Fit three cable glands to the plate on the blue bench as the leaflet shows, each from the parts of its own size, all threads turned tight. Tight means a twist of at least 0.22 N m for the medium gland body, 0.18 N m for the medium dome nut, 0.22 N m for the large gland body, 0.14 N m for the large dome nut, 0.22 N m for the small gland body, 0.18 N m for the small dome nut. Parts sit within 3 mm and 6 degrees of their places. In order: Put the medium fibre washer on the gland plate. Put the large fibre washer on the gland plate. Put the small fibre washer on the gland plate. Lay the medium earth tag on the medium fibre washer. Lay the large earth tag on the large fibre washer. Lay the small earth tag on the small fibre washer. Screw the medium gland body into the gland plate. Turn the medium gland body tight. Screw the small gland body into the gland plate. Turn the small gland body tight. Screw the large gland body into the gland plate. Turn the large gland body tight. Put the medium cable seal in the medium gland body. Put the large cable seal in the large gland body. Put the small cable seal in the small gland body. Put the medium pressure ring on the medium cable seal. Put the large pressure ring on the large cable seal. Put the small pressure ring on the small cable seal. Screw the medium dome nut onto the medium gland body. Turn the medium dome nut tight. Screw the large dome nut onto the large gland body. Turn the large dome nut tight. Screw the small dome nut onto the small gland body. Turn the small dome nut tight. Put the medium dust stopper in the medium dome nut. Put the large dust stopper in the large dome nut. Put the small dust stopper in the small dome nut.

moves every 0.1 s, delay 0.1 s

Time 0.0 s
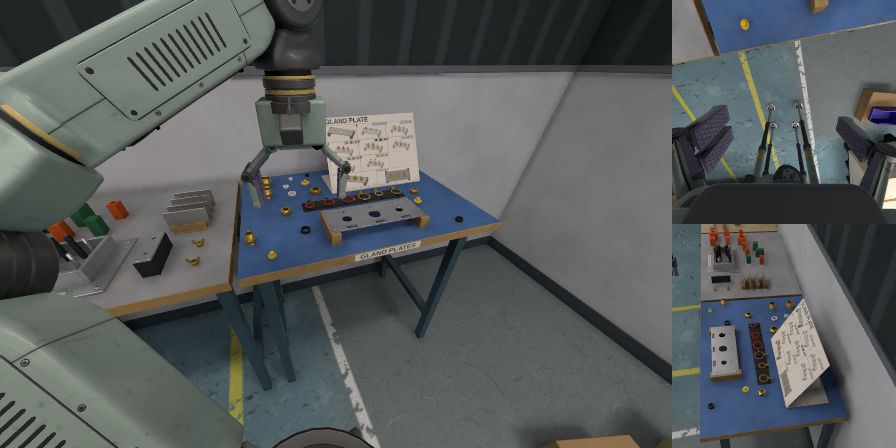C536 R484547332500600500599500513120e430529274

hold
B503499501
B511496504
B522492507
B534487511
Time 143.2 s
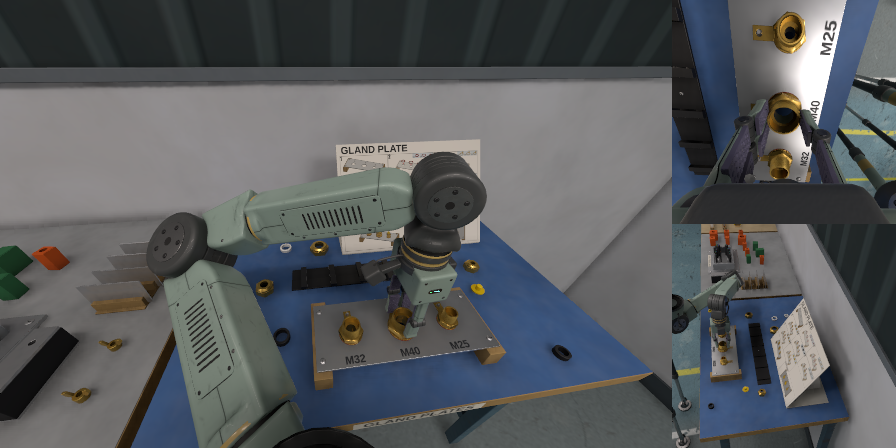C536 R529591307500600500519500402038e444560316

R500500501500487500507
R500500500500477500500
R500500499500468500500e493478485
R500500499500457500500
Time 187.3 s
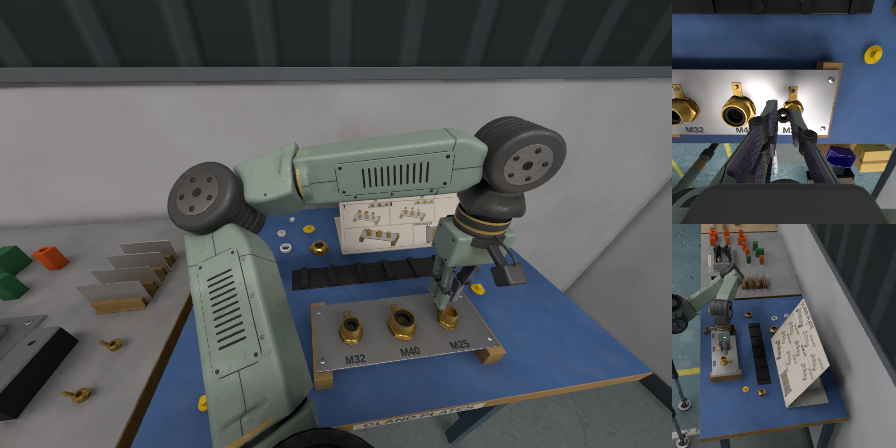C536 R550584311500600500599500513015e463541319

R502501498
hold
hold
R500504501
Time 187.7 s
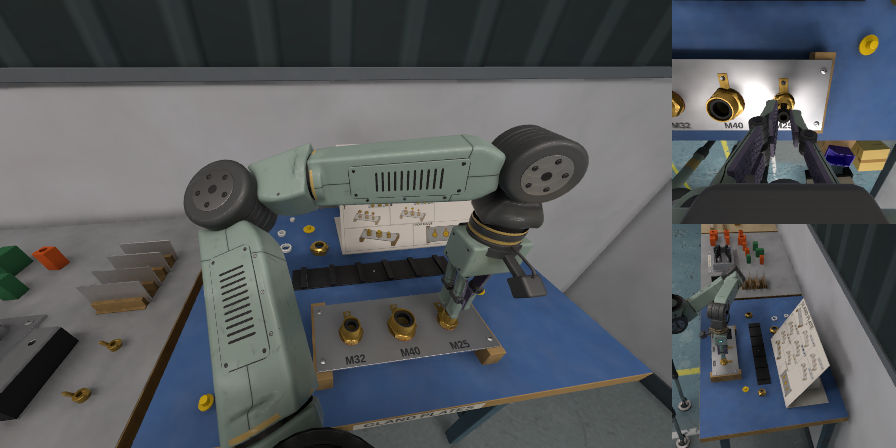C536 R551584310500600500599500513015e463541319

R500507501
R500509500
R500509500
R500506500
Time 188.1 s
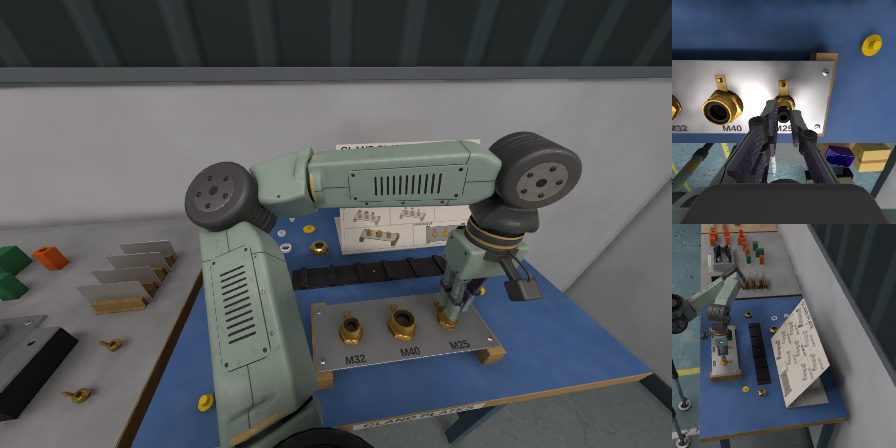C536 R551587310500600500599500513015e463543319

hold
hold
R500500500500500500523
hold
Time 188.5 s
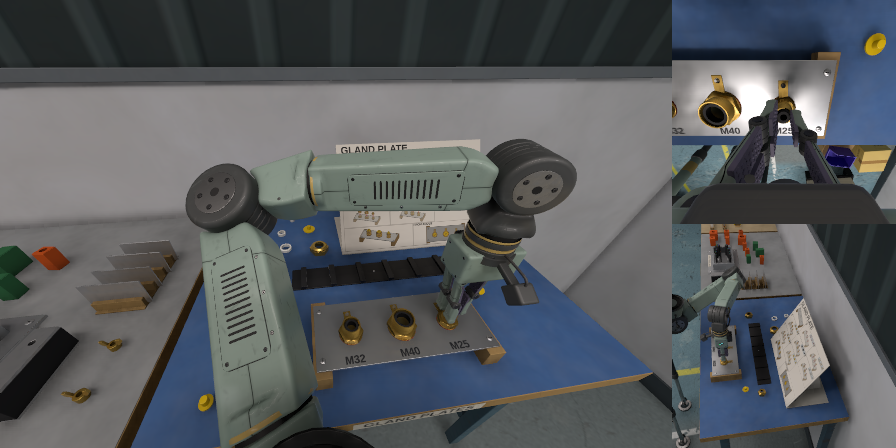C536 R551588310500600500599500513015e463543319

hold
hold
hold
hold
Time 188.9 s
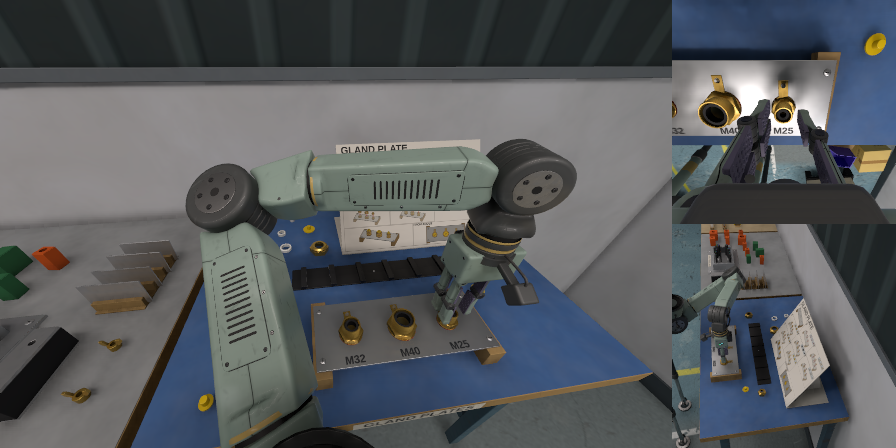C536 R551588310500600500599500513038e463543319

R500499500
R500492500
R498486502
R485489510
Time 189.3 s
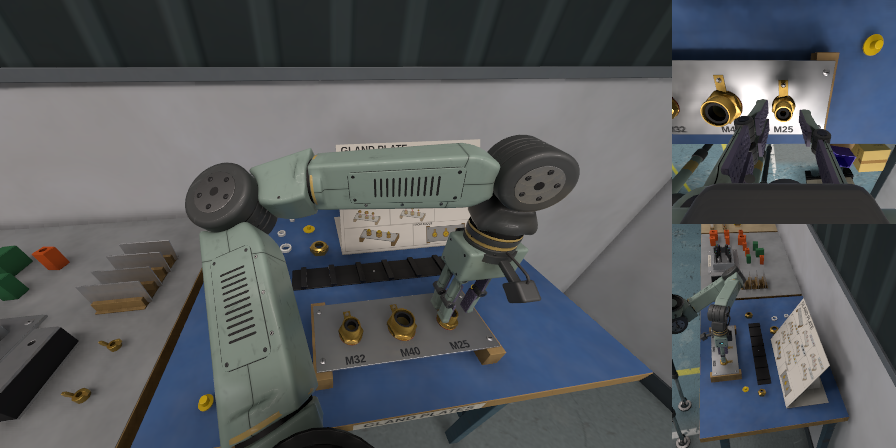C536 R551585311500600500599500513038e463542319

R470496519
R460502526
R457504528
R456505529e463518483
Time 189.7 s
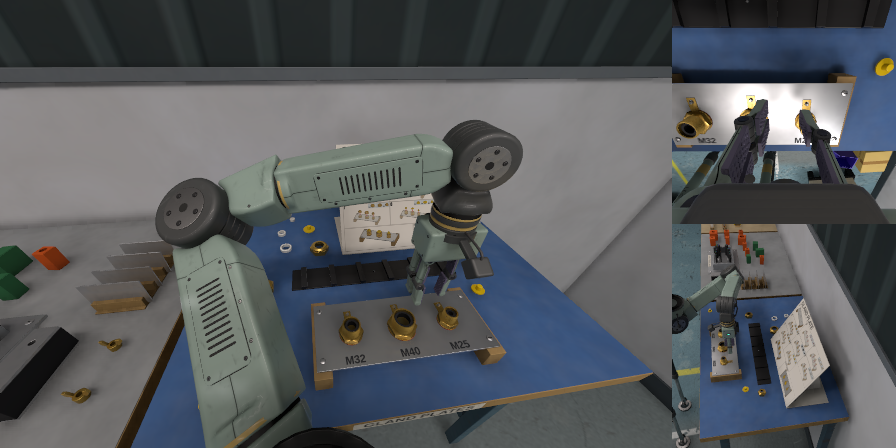C536 R537585320501600500599499513038e449549315

R454505530e463506474
R454505530e466504473
R455505529e471501473
R455506530e474499472
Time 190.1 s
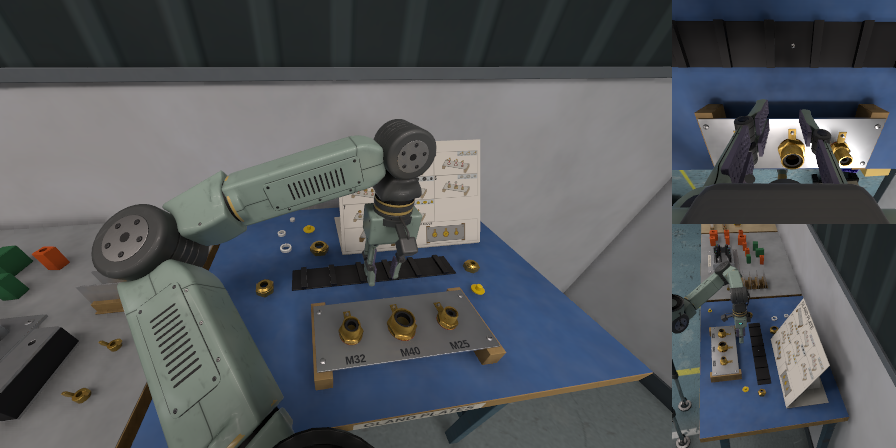C536 R515588334501600500599499513038e435552304

R455505530e479503477
R456505530e483501479
R457505531e487496480
R457505533e490500486
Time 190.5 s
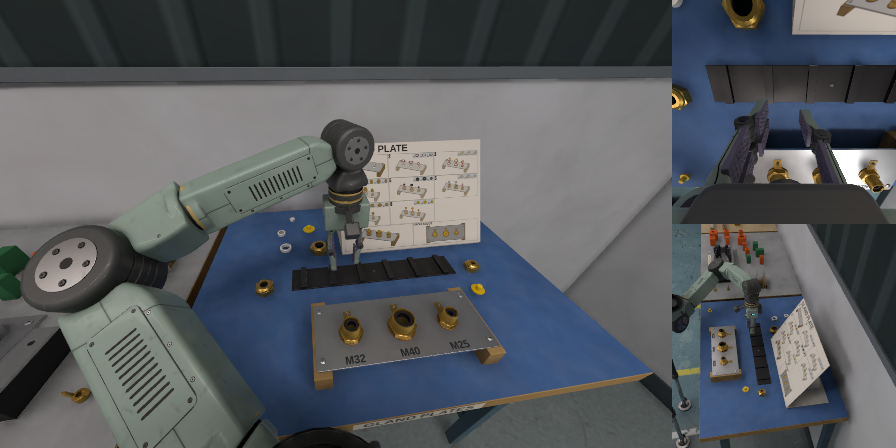C536 R499589345501600499599499513038e427552295

R458505534e492507493
R460506534
R461505535
R463505537e503494500
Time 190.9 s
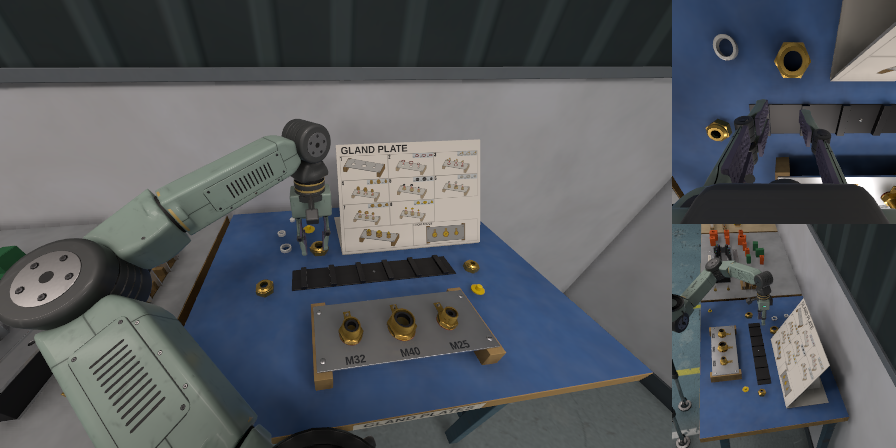C536 R482592359501600500599499513038e425556293

R463506540e506491503
R465505541
R467506543
R469509543
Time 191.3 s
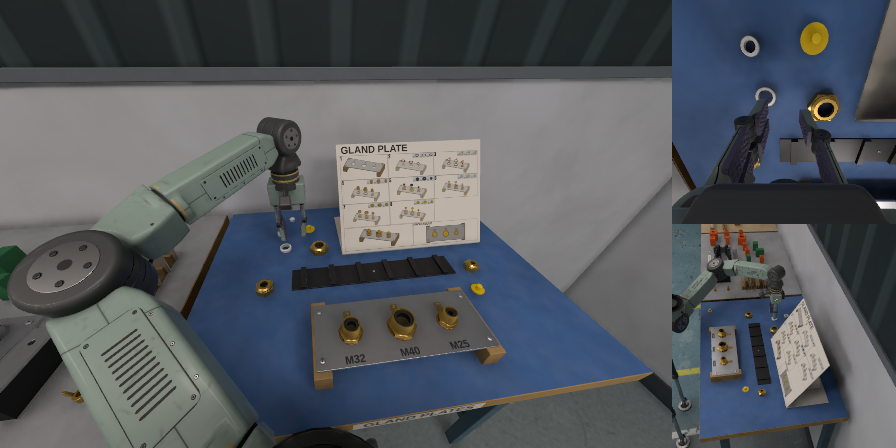C536 R466594376501600499599499513038e428555297

R471512541
R478518532501499501500
R486521522
R495514511
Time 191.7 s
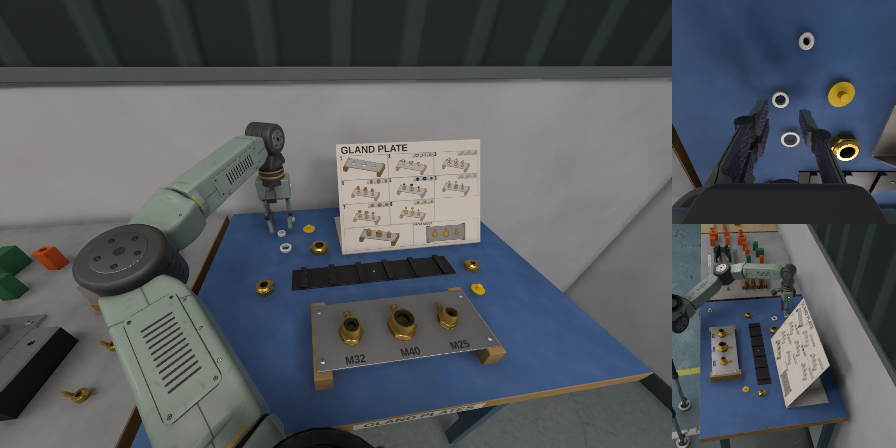C536 R456601389501600499599500513038e432559304

R499505504
hold
hold
hold
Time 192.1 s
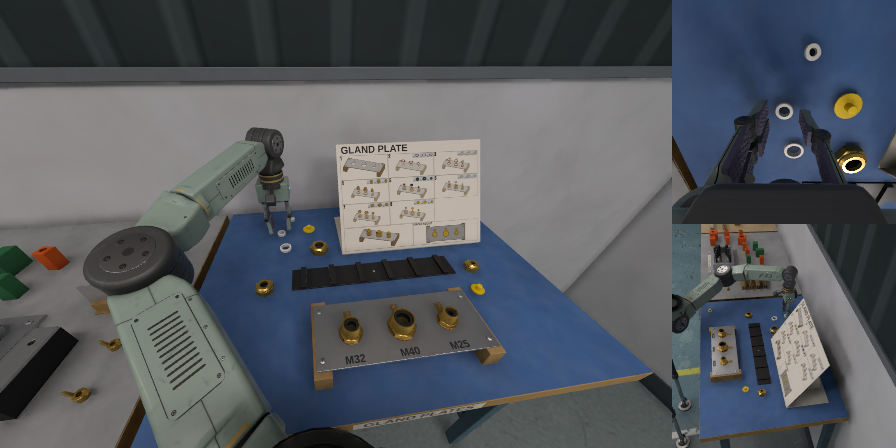C536 R456602390500600500599500513038e432560305

R501505500
R501510500
R501512500
R500509500
hold
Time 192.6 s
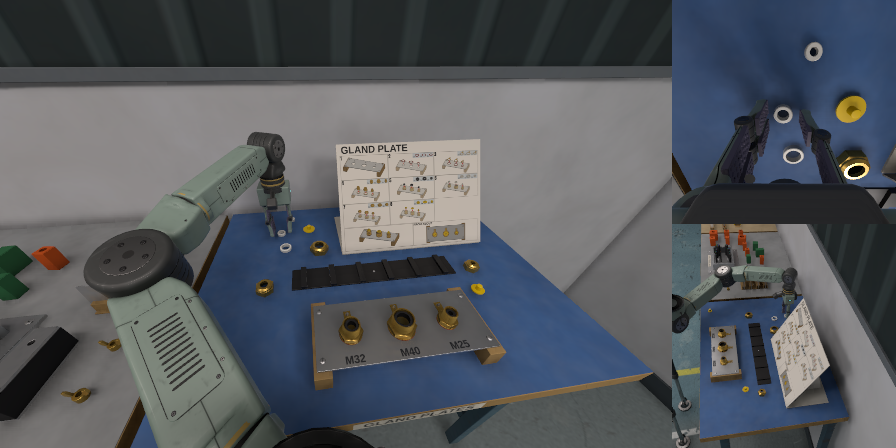C536 R456605390500600500599500513038e432561305

hold
R500501500
hold
hold
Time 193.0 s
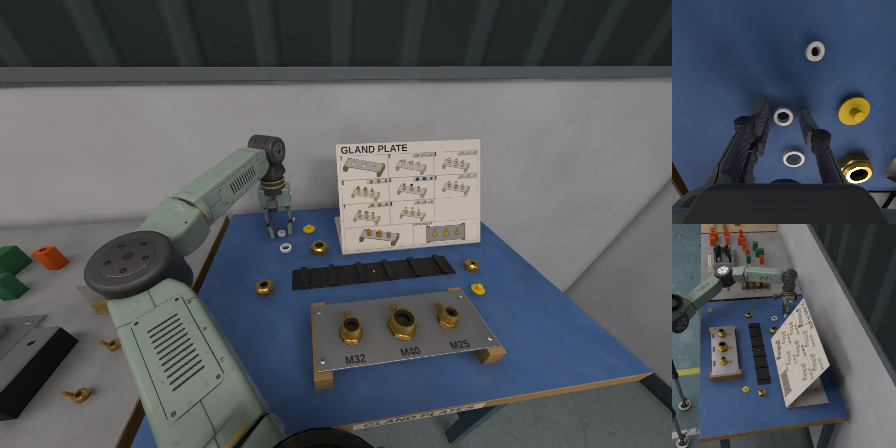C536 R456606390500600500599500513038e431562305

hold
R500499500500500500479
hold
hold
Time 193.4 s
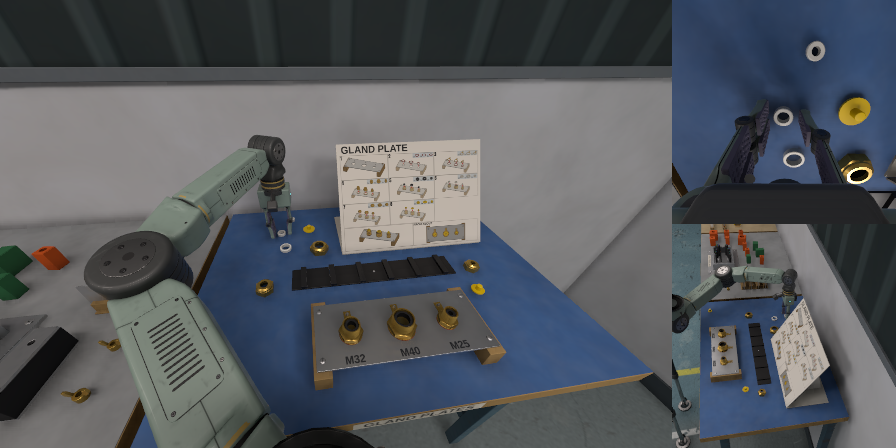C536 R456606390500600500599500513031e431562305

hold
hold
hold
R500500500500500500492
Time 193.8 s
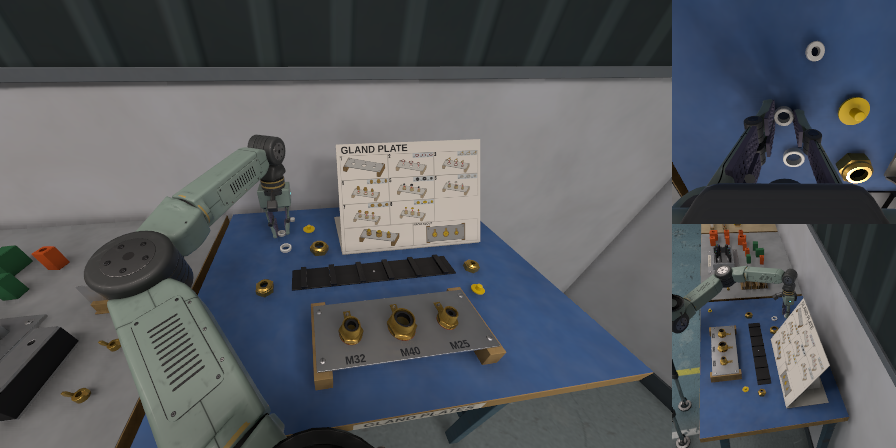C536 R456606390500600500599500513023e431562305

hold
R500496500
R500487500
R503478495
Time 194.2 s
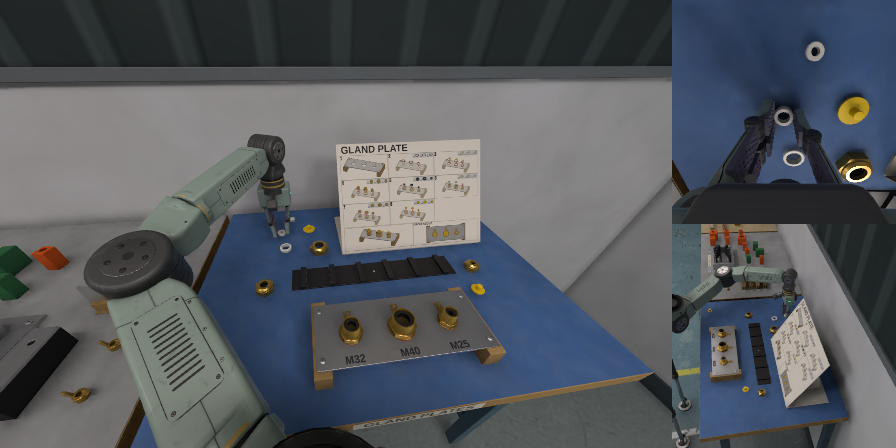C536 R456604390500600500599500514022e432561305

R509473485
R516475473
R521480463
R525486456
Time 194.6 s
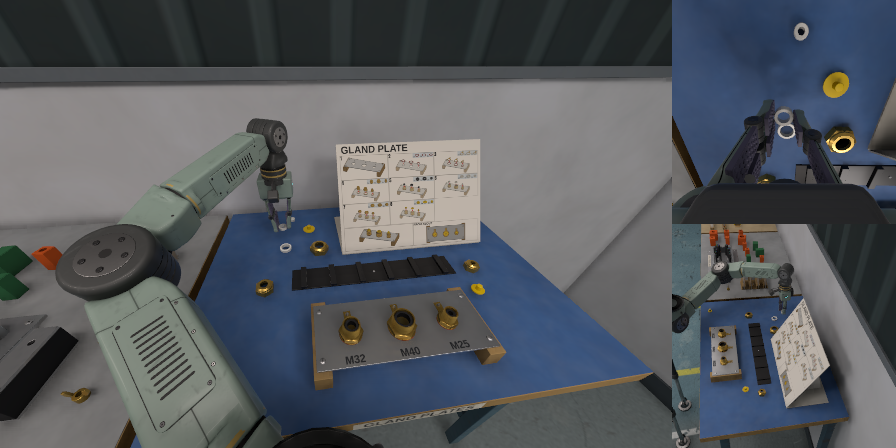C536 R462594380499600501599500514022e429555299

R526490455
R526492454
R526492453
R526492454
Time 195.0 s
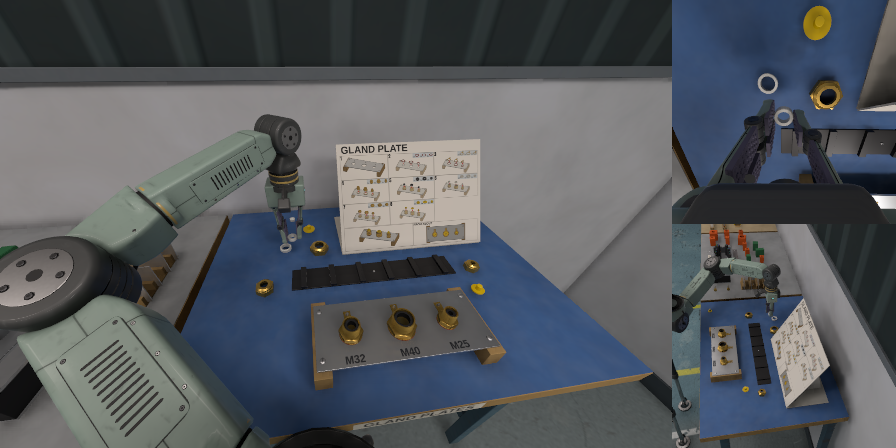C536 R472590361499600501599501513022e423552289

R526492455e493490480
R527492454e495489481
R527492453e496489482
R526493455499501499500
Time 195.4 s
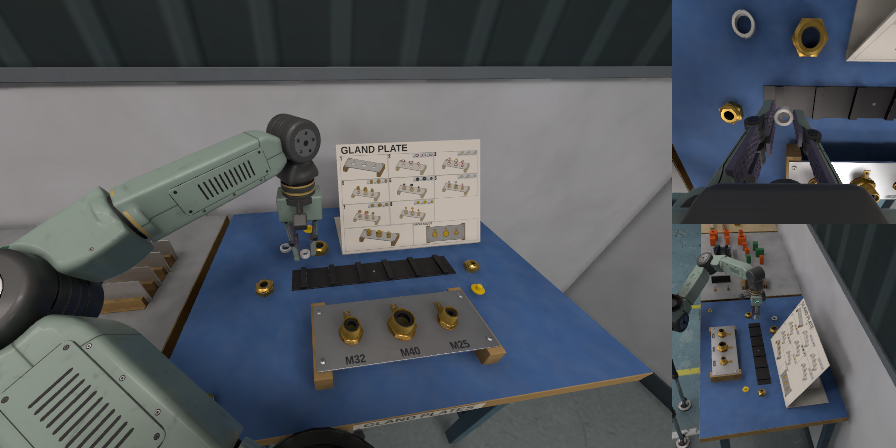C536 R483587342499600501599501513022e421548281

R527492454
R527492454
R527492454
R526493455e503487489
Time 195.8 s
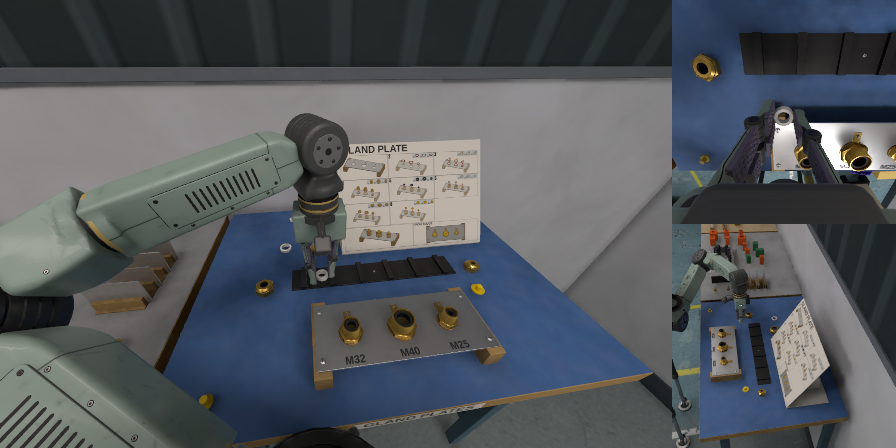C536 R494584323500600501599500513022e421544275

R526494454e504485490
R524498458
R520503466e501502507
R513506479e500511514
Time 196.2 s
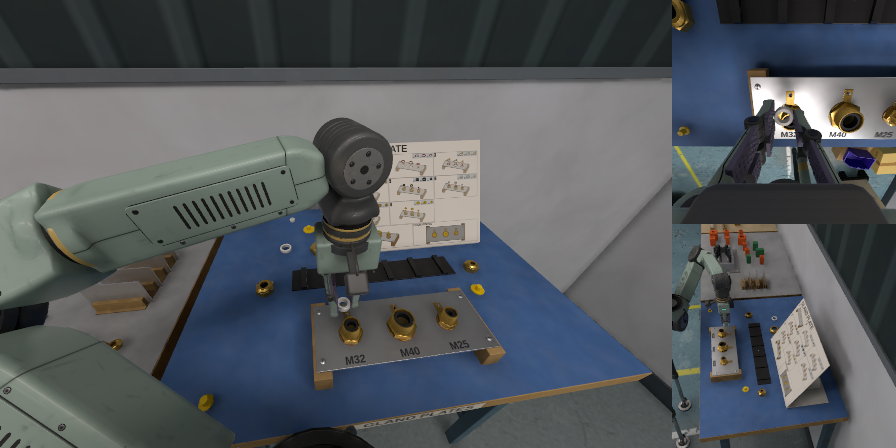C536 R504583306499600501599501513022e422540273

R507504490e499510511
R502501497
hold
hold
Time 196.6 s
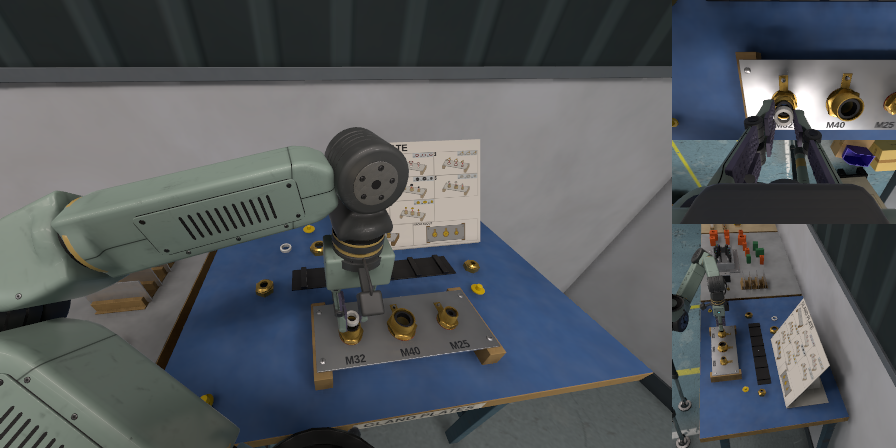C536 R505584304500600500599500513022e422542276

R500505501
R500510501
R500511501
R500509500
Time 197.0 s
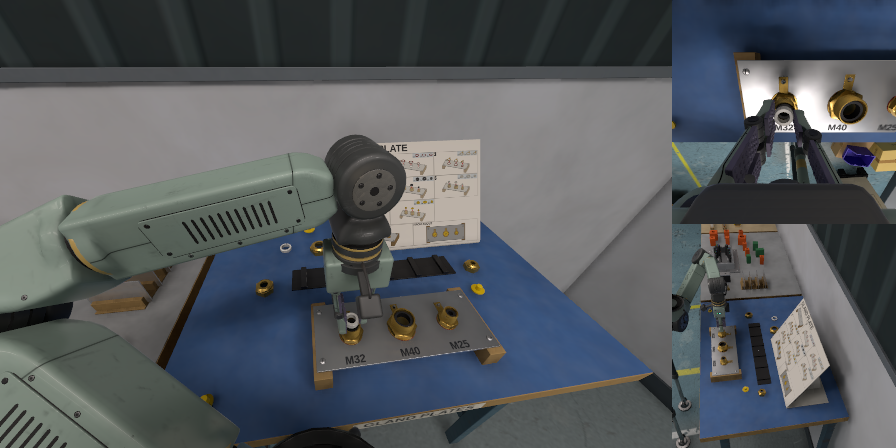C536 R505587304500600500599500513022e421544276

hold
hold
hold
R500500500500500500524
hold
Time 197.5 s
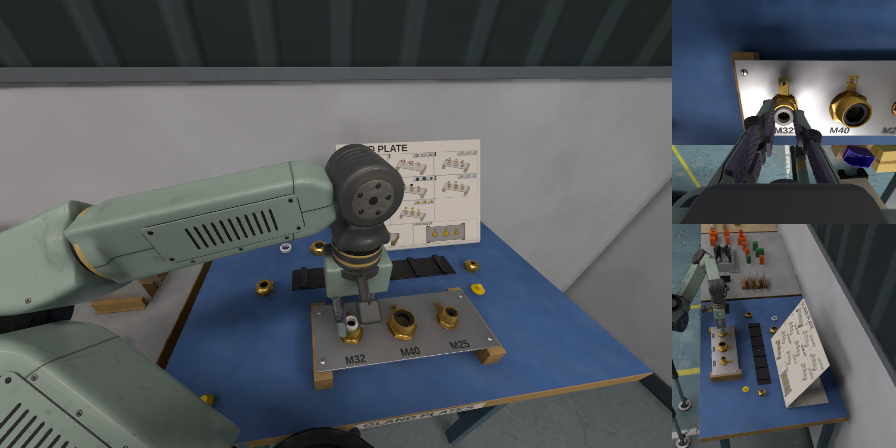C536 R505588304500600500599500513022e421544276

hold
hold
hold
hold
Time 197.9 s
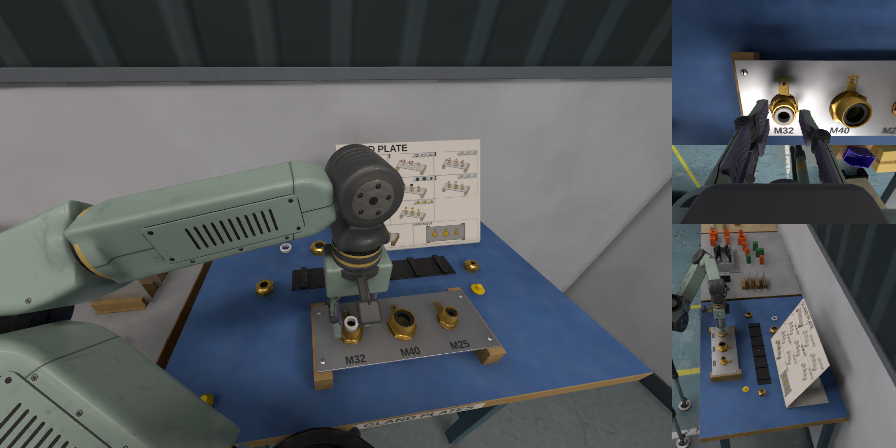C536 R505588304500600500599500513046e421544276

R500496500
R500488500
R495487509
R486494524
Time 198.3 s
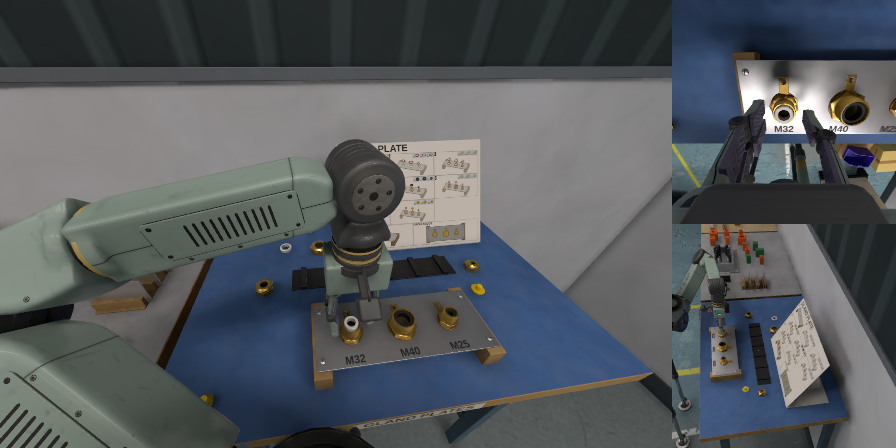C536 R505585304500600500599500513047e421544277

R477502536e495512501
R473506543e494514502
R471508546e495515504
R471509547e497514507
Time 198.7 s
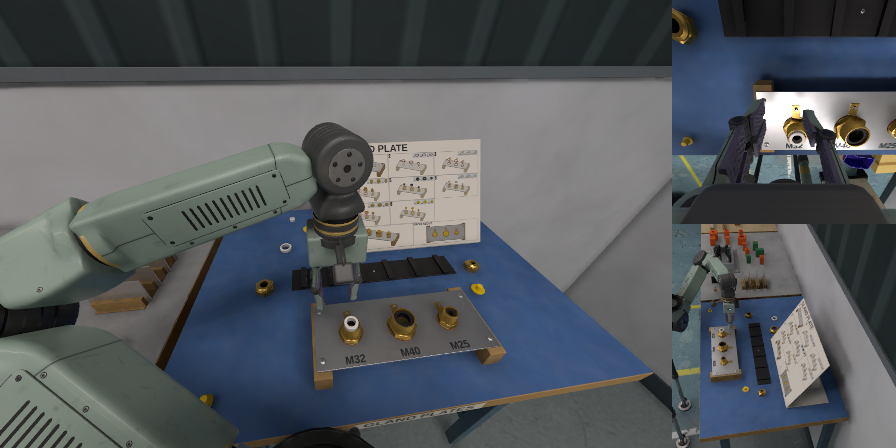C536 R496586319501600500599500513047e419550278

R470509547
R471508546
R472509546e502501506
R471509546e505492504
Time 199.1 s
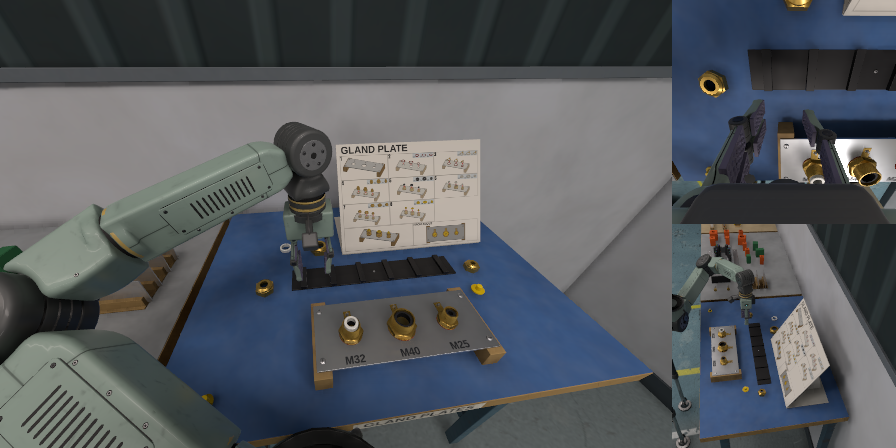C536 R484589338501600499599499513047e419554282

R470508546501499501500e506495508
R471508547e506503514
R472510547
R471514546
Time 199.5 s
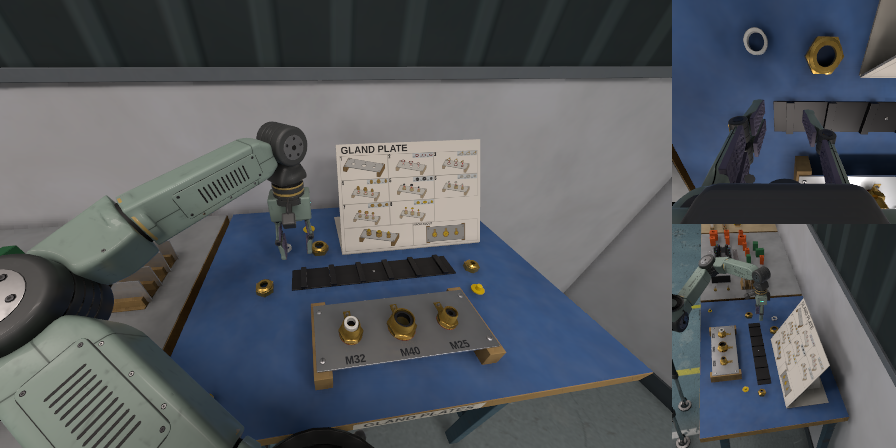C536 R472593358501600499599500513047e422554287

R476518538
R482522528
R489519517
R496510507
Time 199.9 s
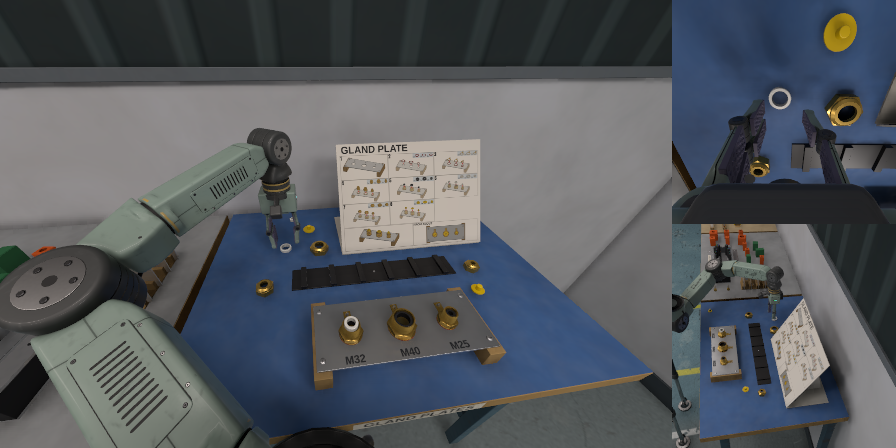C536 R463601372500600499599500513047e423559293

hold
hold
hold
R500504500
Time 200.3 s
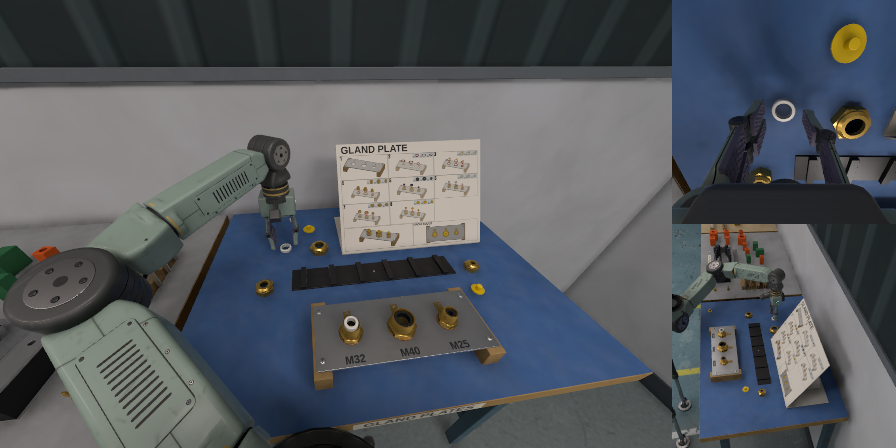C536 R462602372500600500599500513047e423559293

R500509500
R500511501
R500509501
R500505500
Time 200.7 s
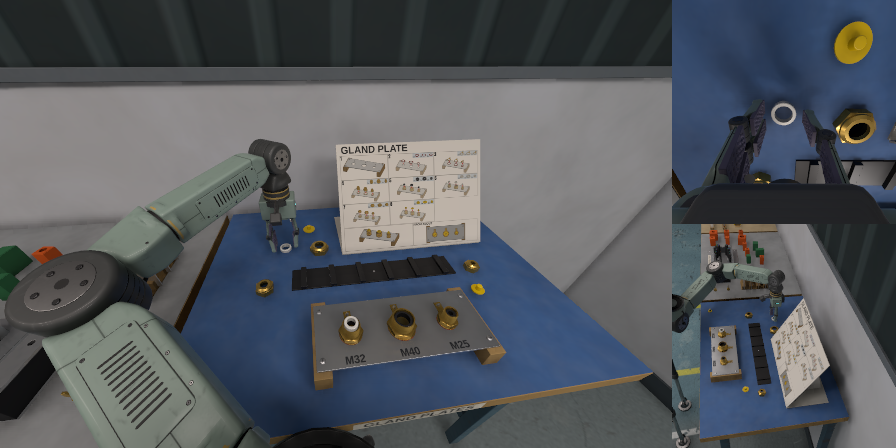C536 R462606373500600500599500513047e423561293

hold
hold
hold
R500500500500500500479
hold
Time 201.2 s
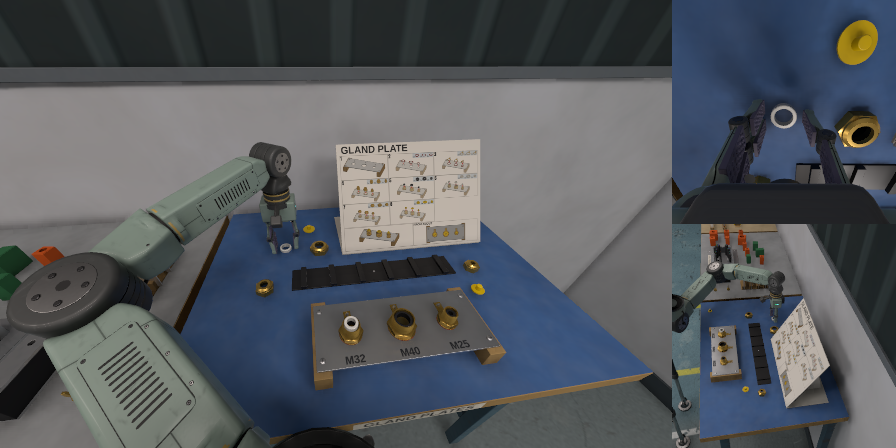C536 R462606373500600500599500513046e423561293

hold
hold
hold
hold
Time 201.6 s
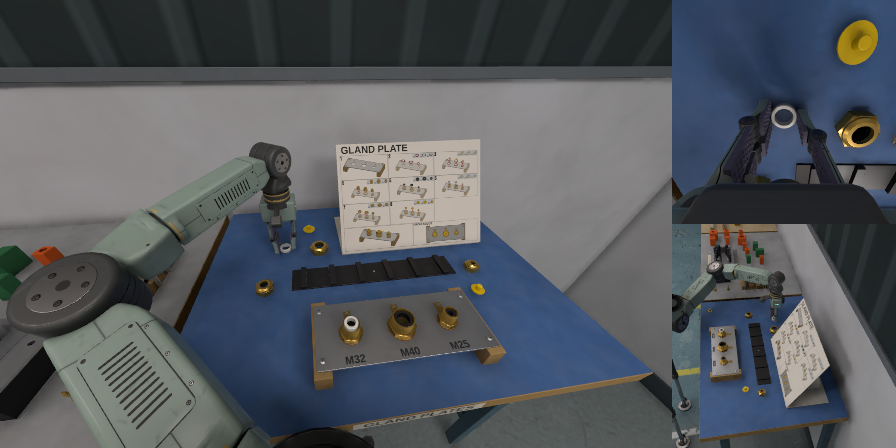C536 R462606373500600500599500513031e423561293

hold
R500500500500500500492
R500495500
R500487500
R505478495
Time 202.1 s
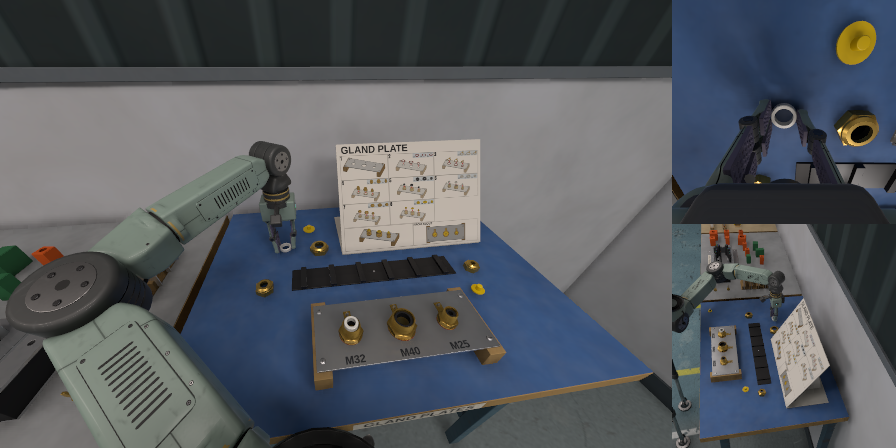C536 R462604373500600500599500513031e423560293

R514472487
R524473477
R532479468
R536486463
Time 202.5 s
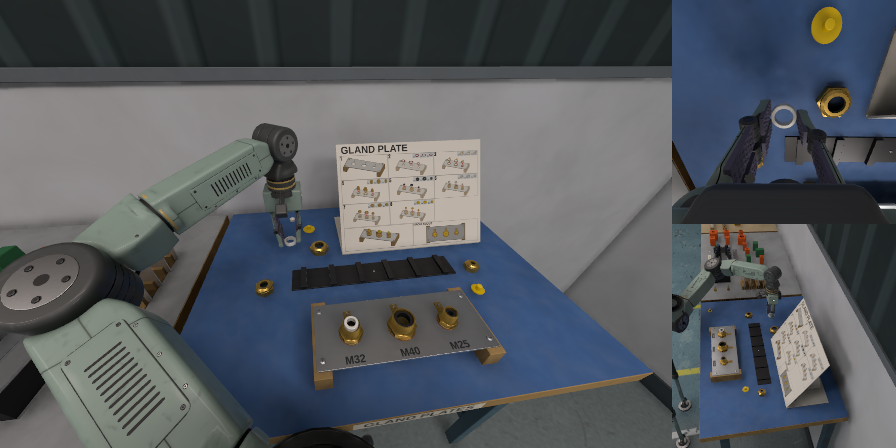C536 R471594364500600501599500514031e423554290

R539489461
R539491462
R541492461
R540491461e505484496
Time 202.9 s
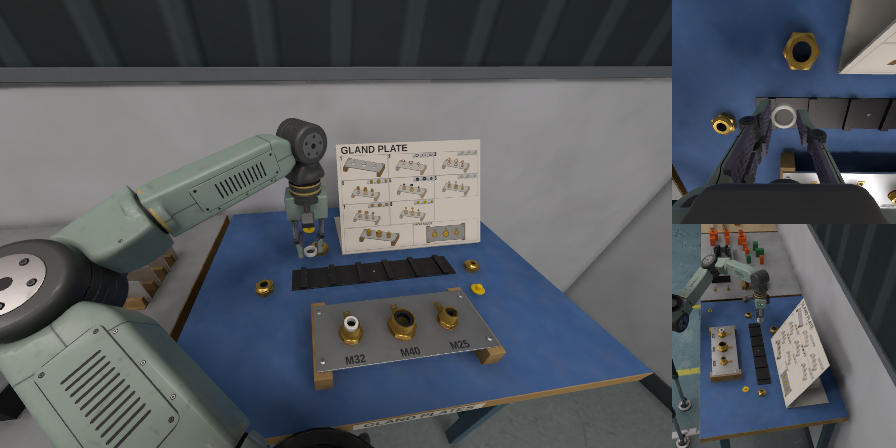C536 R487589348499600501599501513031e424550287

R540491461
R540491460
R540492461
R541491461e512492512
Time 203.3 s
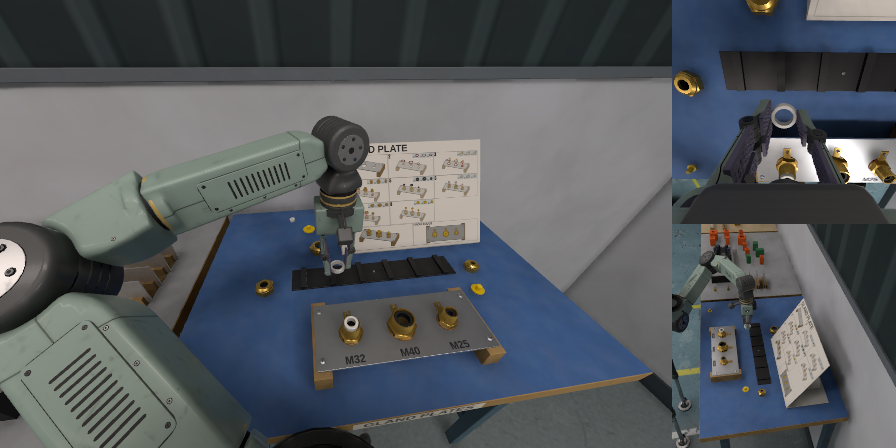C536 R504586331499600501599501513031e427542287

R540491462e513497518
R540492462e517494519
R540493461e521495524
R537496463e522502529
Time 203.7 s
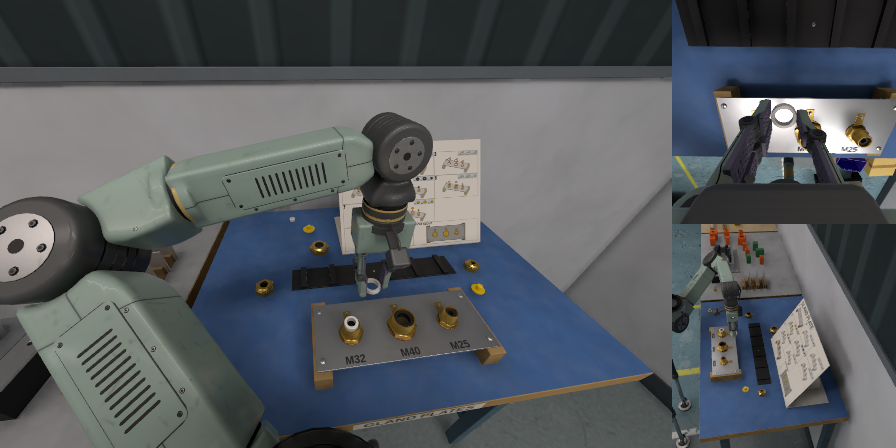C536 R520582316499600501599501514031e434540295

R530503471e520508530
R520506481e515506520
R510503492
hold
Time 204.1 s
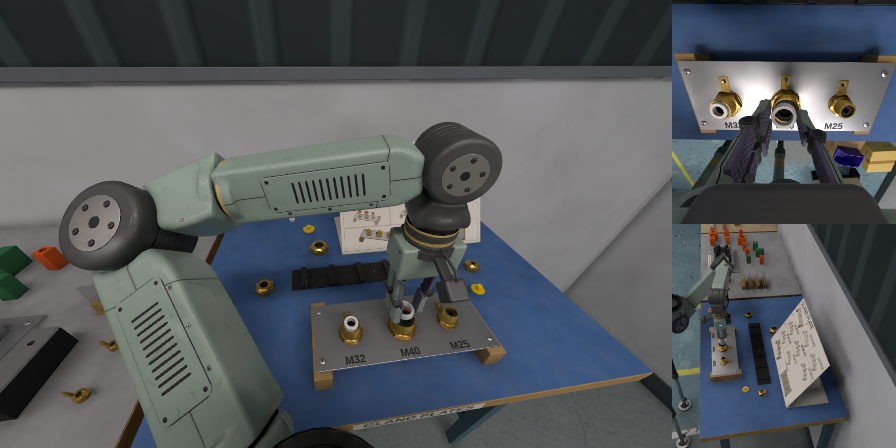C536 R529583307499600500599500513031e441541303

R500500500
hold
R500503500
R500508501
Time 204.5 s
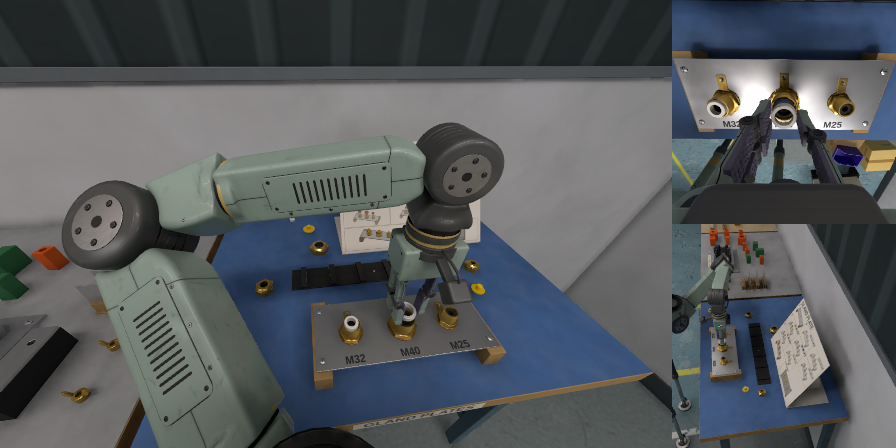C536 R529584307500600500599500513031e441541303

R500511501
R500511500
R500507500
R500504500
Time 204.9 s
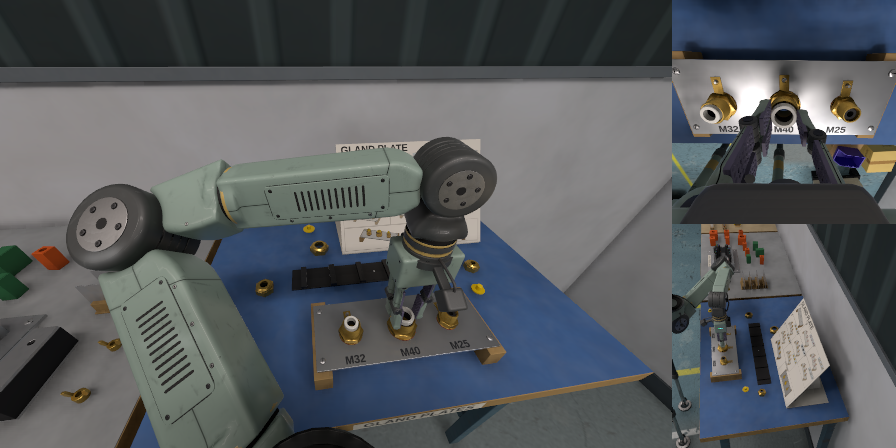C536 R529588307500600500599500513031e440543304

R500501500
hold
hold
R500500500500500499510
R500500500500500499508
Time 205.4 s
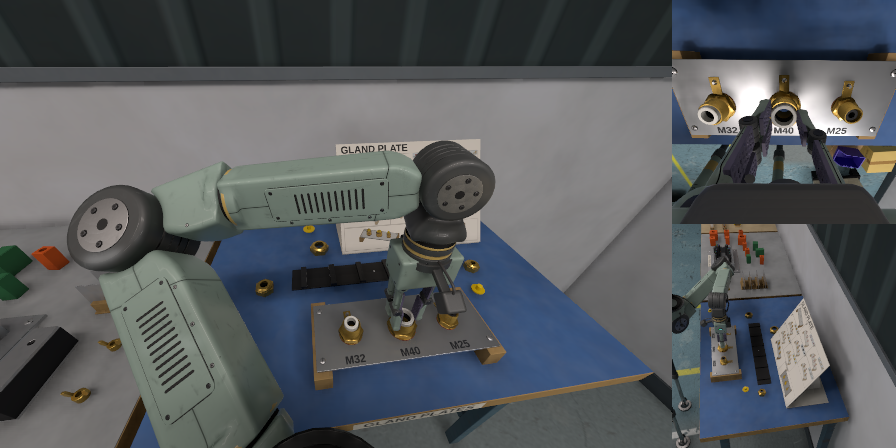C536 R529588307500600500599500513031e440543304

hold
hold
R500496500
R500488500
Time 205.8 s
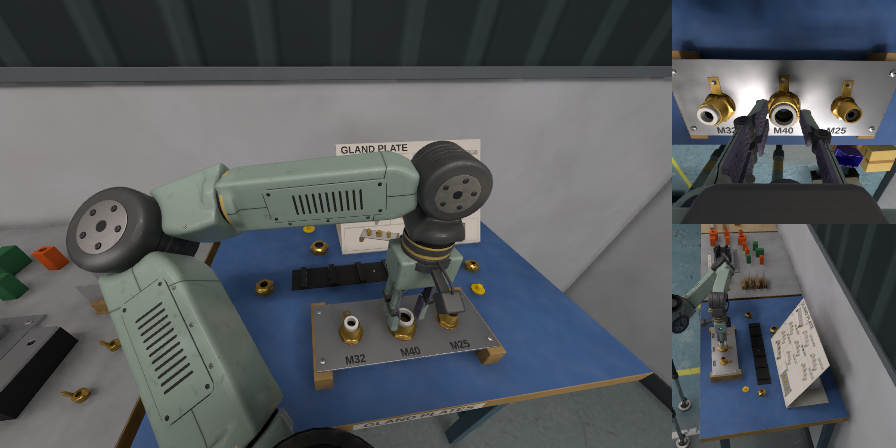C536 R529588307501600500599499513039e440543304

R492484506
R479486516
R466492526
R458499532500499501500
